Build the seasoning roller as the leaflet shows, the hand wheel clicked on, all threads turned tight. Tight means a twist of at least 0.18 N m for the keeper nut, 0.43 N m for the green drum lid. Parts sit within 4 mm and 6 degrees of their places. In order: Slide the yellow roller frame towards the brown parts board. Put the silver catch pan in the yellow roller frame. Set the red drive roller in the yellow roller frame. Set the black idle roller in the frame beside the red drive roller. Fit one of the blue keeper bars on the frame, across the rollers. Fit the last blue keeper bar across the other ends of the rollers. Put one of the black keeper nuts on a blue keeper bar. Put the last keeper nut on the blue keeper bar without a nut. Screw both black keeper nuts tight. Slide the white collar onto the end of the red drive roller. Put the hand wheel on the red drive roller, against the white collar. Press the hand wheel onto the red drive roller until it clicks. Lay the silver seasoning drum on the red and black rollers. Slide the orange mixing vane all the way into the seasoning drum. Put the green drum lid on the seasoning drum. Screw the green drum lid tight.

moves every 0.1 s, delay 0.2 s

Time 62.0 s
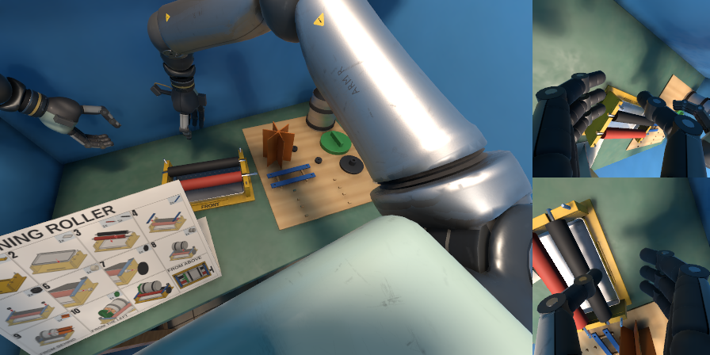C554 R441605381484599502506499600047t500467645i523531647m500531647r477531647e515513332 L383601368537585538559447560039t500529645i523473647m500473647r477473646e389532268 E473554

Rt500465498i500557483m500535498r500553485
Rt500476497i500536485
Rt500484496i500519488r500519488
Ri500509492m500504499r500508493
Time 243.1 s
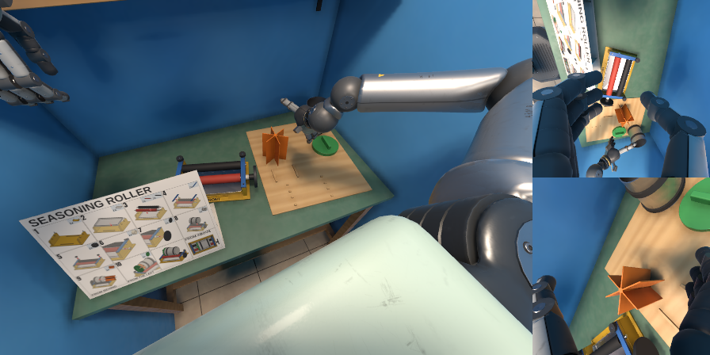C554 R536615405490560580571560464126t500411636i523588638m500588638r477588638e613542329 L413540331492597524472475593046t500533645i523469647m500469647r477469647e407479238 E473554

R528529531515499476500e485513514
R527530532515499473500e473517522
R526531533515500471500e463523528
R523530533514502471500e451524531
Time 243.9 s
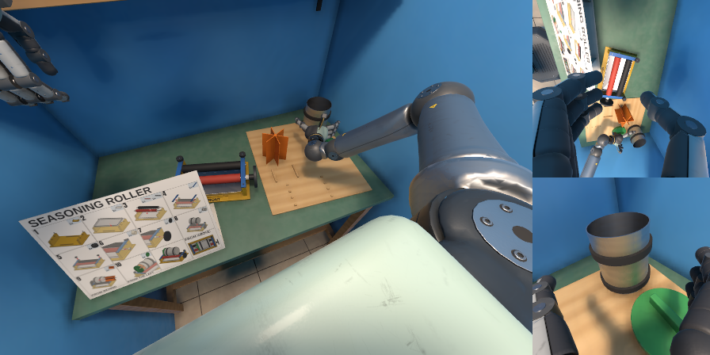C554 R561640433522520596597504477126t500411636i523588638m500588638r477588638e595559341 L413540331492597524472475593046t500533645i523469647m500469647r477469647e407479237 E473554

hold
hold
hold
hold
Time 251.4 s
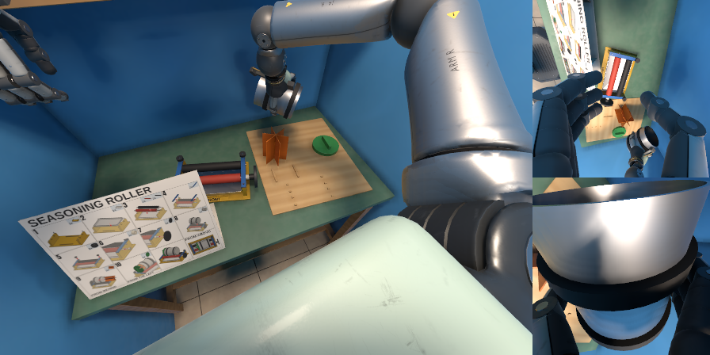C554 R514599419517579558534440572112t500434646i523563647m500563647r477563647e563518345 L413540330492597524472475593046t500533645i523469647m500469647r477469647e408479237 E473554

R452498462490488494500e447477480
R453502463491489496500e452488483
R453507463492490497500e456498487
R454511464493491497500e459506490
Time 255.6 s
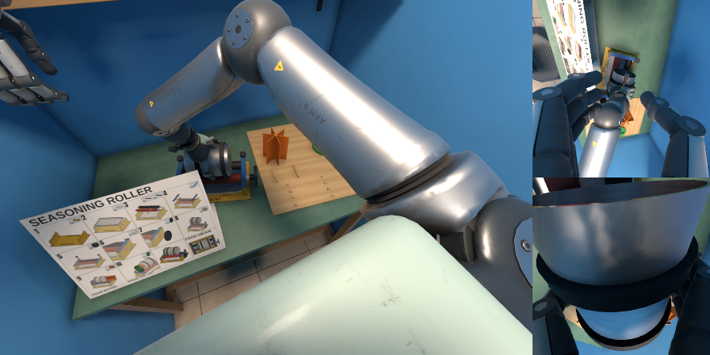C554 R453635373514592536491465593113t500433645i523563647m500563647r477564647e502526329 L413540330492597524472475593046t500533645i523469647m500469647r477469647e408479238 E473554

Ri500501500m500501500r500501500
Rt500500501
Rt500498500i500502500m500502500r500502500
Rt500494500i500506500m500506500r500506500
Rt500492499i500509500m500509500r500510499
Rt500491497i500512497m500510497r500511497
Rt500491496i500510496m500510496r500510495
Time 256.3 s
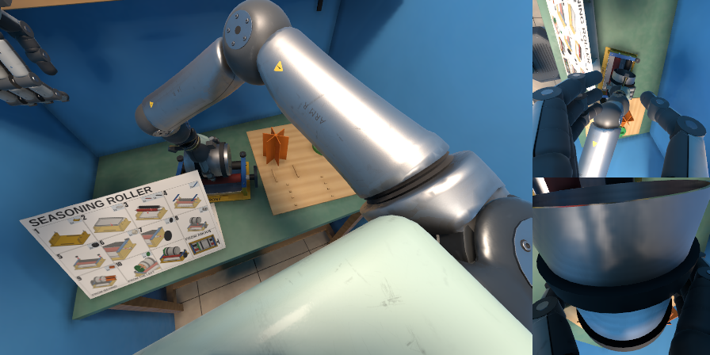C554 R453635372514592536491465593125t500427645i523570646m500570646r477570647e502527329 L413540331492597524472475593046t500533645i523469647m500469647r477469647e408479238 E473554

Rt500491495i500509495m500509495r500509495
Ri500505496r500506496
Ri500503498r500503498
hold
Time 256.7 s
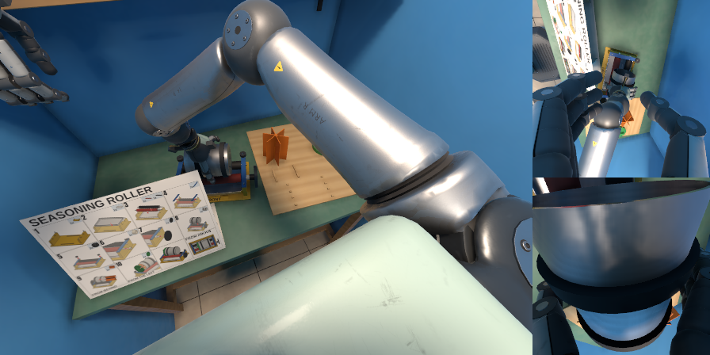C554 R453635372515592536491465593126t500418641i523582642m500582642r477582642e502527329 L413540331492597524472475593046t500533645i523469647m500469647r477469647e408479237 E473554

hold
R502497499
R505487498
R509473497
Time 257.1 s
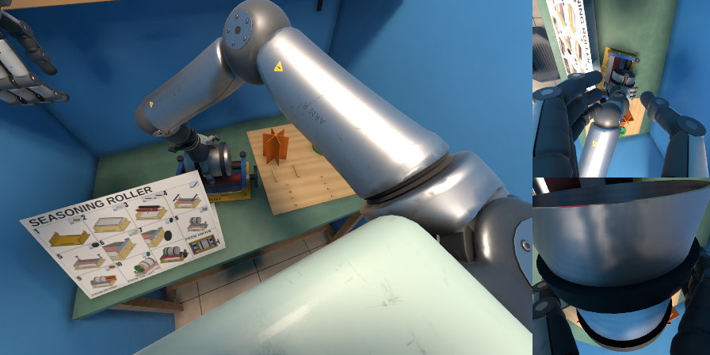C554 R453635372515592536491465593126t500414639i523584641m500584641r477584641e502527329 L413540330492597524472475593046t500533645i523469647m500469647r477469647e408479237 E473554

R514459495
R518449494500501501500
R521450498502510506500
R522457505504520512500
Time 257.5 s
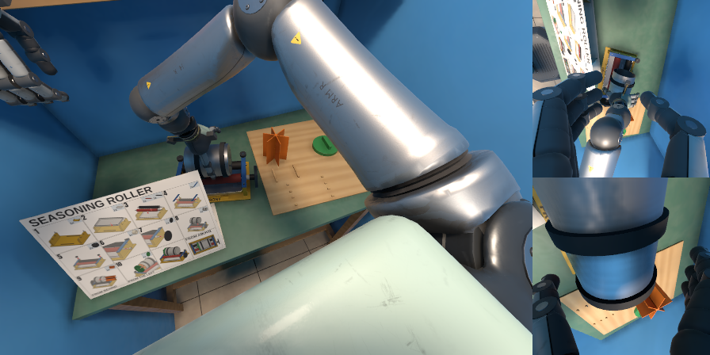C554 R457622371514592536491465593126t500414639i523584641m500584641r477584641e507518329 L413540330492597524472475593046t500533645i523469647m500469647r477469647e408479237 E473554

R522467515505529518500
R521476521505534522500
R521482524505536524500
R522483526504537525500
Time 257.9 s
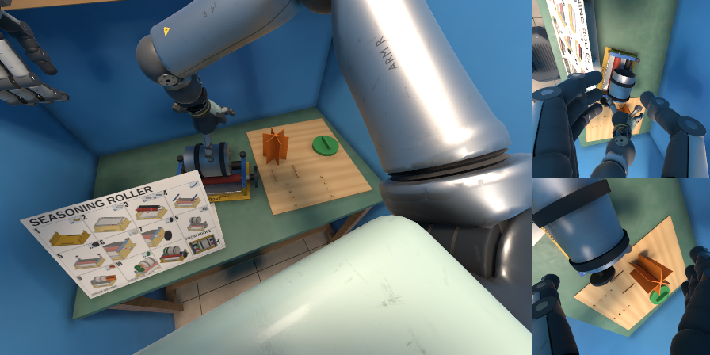C554 R465605375507592538530462588126t500414639i523584641m500584641r477584641e523506332 L413540331492597524472475593046t500533645i523469647m500469647r477469647e408479238 E473554

R521486527503537525500
R521487527501537526500
R520490526500536526500
R519492526499536526500e538513508
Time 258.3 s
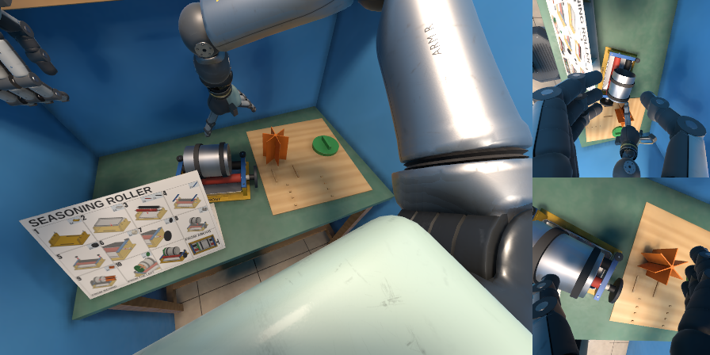C554 R473599385496591542577476559126t500414639i523584641m500584641r477584641e543507339 L413540331492597524472475593046t500533645i523469647m500469647r477469647e408479237 E473554

R517494524497534526500e535514506
R516495522496533526500e533516505
R512498516497527522500
R507500509497519516500
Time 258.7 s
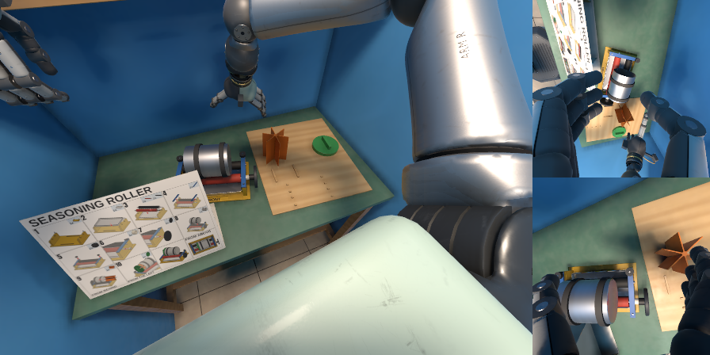C554 R481595399482587545598519503126t500414639i523584641m500584641r477584641e560512342 L413540331492597524472475593046t500533645i523469647m500469647r477469647e408479237 E473554

R503501504498511509500
hold
hold
hold
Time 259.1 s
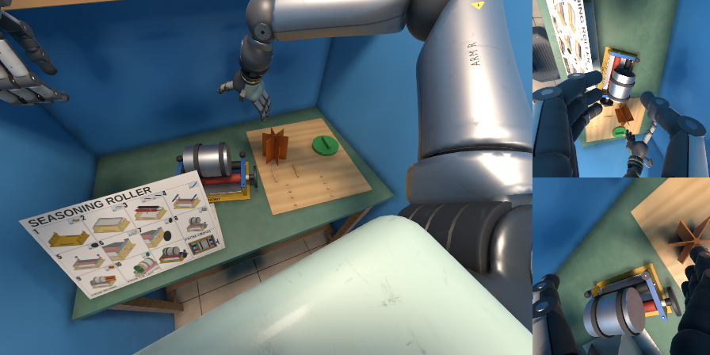C554 R484595403476585547590538479126t500414639i523584641m500584641r477584641e569517344 L413540331492597524472475593046t500533645i523469647m500469647r477469647e407479237 E473554

hold
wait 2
R500498498
hold
hold
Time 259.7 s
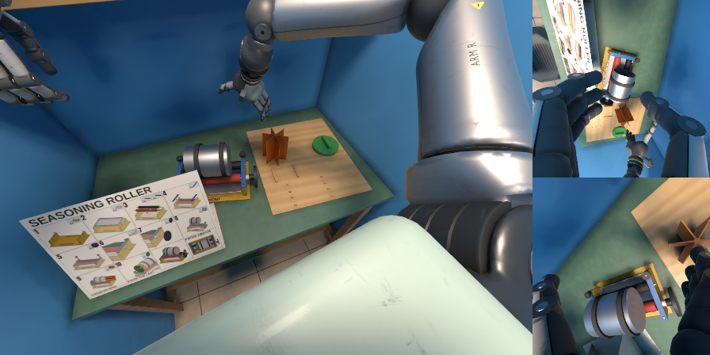C554 R484595403476585547590538479126t500414639i523584641m500584641r477584641e569517344 L413540331492597524472475593046t500533645i523469647m500469647r477469647e407479237 E473554

R500499498
hold
B499499496
B495495485
B489489468
B482484451
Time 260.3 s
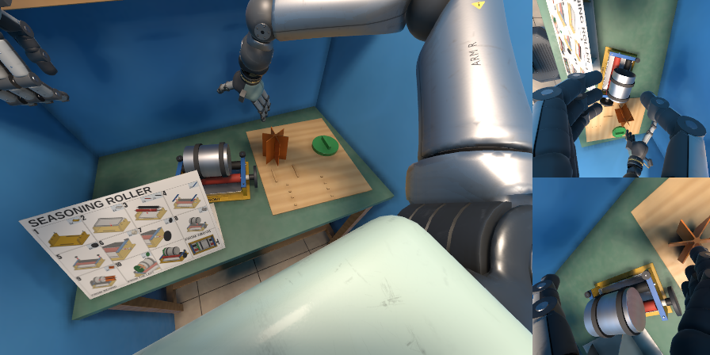C554 R484595403476585547590538479126t500414639i523584641m500584641r477584641e570517344 L413540331492597524472475593046t500533645i523469647m500469647r477469647e408479237 E473554

B478481441
B477480435
B478481437
B481483446
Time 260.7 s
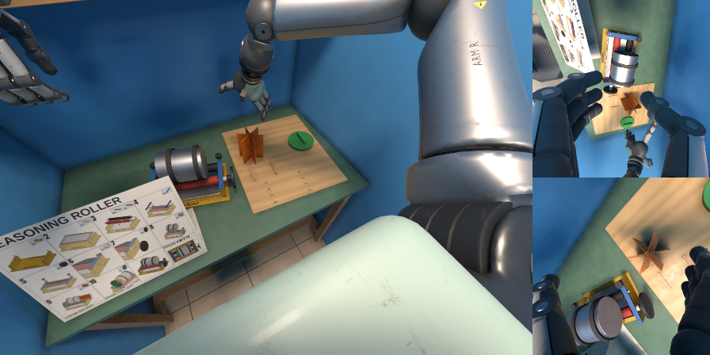C554 R485595402476585547590537478126t500414639i523584641m500584641r477584641e576517341 L414540330493597524472475593046t500533645i523469647m500469647r477469647e412478239 E473554

B485487458
B491492475
hold
hold
